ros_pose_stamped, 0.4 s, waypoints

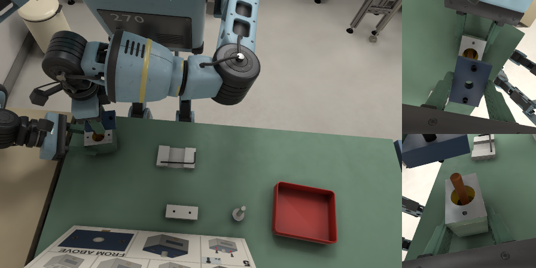R 451 -106 31, -19 80 -57, 97 23 0, 48. L 436 -63 134, 2 1 -100, -97 -24 -2, 48. Base. Camera 768 176 740, -46 1 -89, -7 100 5
right_pose: {position: {x: 0.4511, y: -0.1065, z: 0.0313}, orientation: {x: -0.548, y: -0.697, z: -0.287, w: 0.363}}
right_gripper: {position: 0.0479}
left_pose: {position: {x: 0.4359, y: -0.0634, z: 0.1344}, orientation: {x: -0.788, y: 0.616, z: -0.005, w: 0.011}}
left_gripper: {position: 0.0478}
base: {forward: 0.0000, left: 0.0000, turn_left: 0.000}

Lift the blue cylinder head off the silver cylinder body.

right_pose: {position: {x: 0.4511, y: -0.1063, z: 0.0313}, orientation: {x: -0.548, y: -0.697, z: -0.287, w: 0.362}}
right_gripper: {position: 0.0380}
left_pose: {position: {x: 0.4094, y: 0.0028, z: 0.1148}, orientation: {x: -0.788, y: 0.616, z: -0.002, w: 0.010}}
left_gripper: {position: 0.0378}
